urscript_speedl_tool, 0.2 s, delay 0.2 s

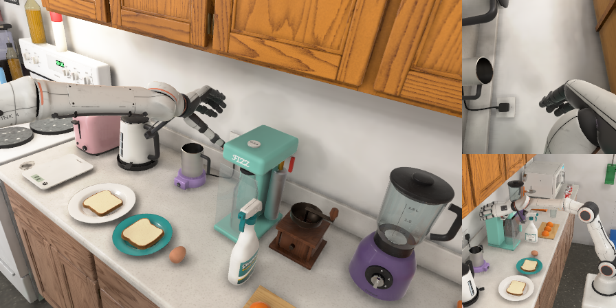R -3 446 959, 73 63 27, -17 -22 96, 136, tips 22 -15 174, 30 149 177, 6 149 178, -18 150 173, -40 147 146. Camera 779, 5 50 87, 100 -9 0

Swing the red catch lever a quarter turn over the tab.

speedl(in_tool([-0.016, -0.035, -0.173, 0.00, 0.00, 0.00]), a=5)
rq_move(0)
set_thumb([-0.006, -0.008, 0.005])
set_index([0.000, 0.000, 0.000])
set_middle([0.000, 0.000, 0.000])
set_ring([0.000, 0.000, 0.000])
set_little([0.000, 0.000, 0.000])
